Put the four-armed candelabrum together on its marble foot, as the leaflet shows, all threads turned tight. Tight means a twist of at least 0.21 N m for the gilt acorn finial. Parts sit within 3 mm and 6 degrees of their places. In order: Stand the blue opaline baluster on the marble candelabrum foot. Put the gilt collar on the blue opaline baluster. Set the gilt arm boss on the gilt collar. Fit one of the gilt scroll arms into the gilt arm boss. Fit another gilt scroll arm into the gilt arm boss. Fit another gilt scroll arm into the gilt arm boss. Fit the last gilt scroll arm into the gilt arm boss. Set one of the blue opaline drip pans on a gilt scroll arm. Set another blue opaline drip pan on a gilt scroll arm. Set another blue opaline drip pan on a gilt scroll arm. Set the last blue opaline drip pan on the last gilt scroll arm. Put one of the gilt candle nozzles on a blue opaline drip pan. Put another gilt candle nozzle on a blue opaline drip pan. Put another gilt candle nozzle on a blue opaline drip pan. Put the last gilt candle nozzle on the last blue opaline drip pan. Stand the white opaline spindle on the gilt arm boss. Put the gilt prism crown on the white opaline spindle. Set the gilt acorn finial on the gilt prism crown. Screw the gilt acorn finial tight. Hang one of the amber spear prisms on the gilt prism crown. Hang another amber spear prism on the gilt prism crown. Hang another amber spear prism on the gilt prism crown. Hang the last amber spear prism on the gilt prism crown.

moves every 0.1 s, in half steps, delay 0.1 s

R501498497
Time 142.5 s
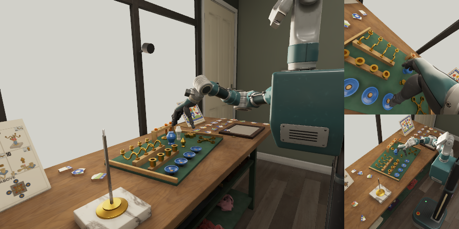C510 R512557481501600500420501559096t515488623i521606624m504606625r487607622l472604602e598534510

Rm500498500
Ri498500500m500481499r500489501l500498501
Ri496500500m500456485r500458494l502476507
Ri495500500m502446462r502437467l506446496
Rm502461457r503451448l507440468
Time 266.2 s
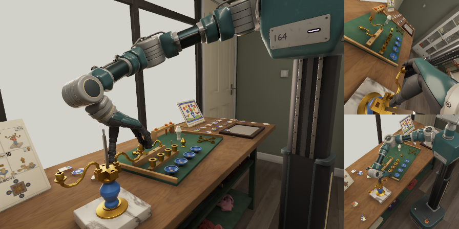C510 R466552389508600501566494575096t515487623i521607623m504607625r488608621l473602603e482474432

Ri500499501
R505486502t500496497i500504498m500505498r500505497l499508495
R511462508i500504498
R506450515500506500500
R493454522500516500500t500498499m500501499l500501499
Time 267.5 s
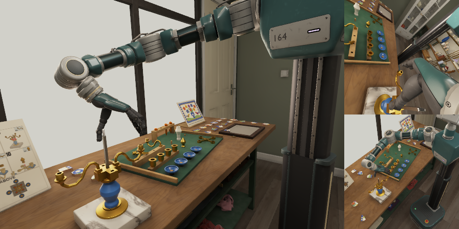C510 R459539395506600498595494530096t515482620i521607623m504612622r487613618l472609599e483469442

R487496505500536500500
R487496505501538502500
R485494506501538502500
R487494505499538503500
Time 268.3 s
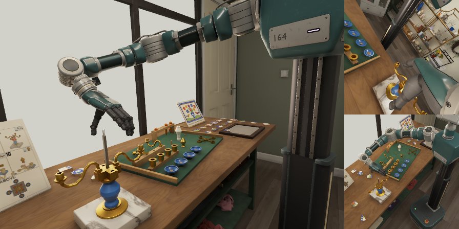C510 R451538397504600496597496475096t515482620i521607623m504612622r487613618l472609599e485468449

R485498506501538502500
R487498505500536500500
R487498505500536500500
R487498505501538502500
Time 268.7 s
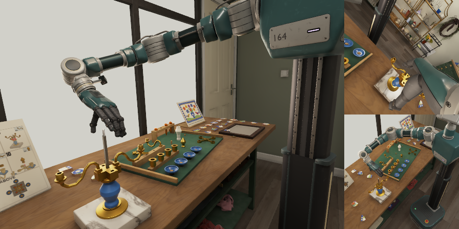C510 R447538398502600496586496449096t515482620i521607623m504612622r487613618l472609599e487468453

R487500505501538502500
R487500505500538500500
R486502503500538500500
R487504505500536500500
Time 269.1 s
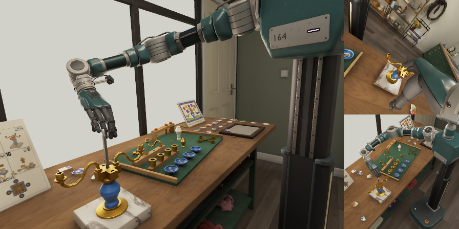C510 R443539399501600497568497426096t515482620i521607623m504612622r487613618l472609599e489468458

R487506505501536502500e508494519
R487506505501538502500e508492520
R488506504500538500500
R490508503502538499500
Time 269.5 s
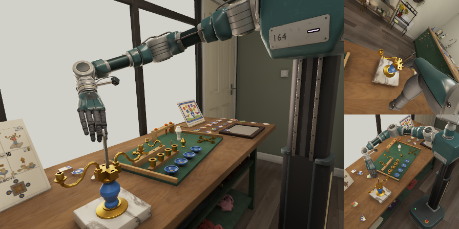C510 R440540400500600497544498410096t515482620i521607623m504612622r487613618l472609599e491467463

R490512503500536500500
R490512503501536502500
R493512504501538502500
R495512503500538500500
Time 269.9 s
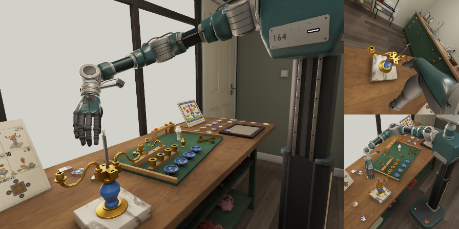C510 R437543401499600499518499402096t515482620i521607623m504612622r487613618l472609599e493467467

R495514503500538500500
R495516503500538500500
R496514500500536500500
R496516500502536499500
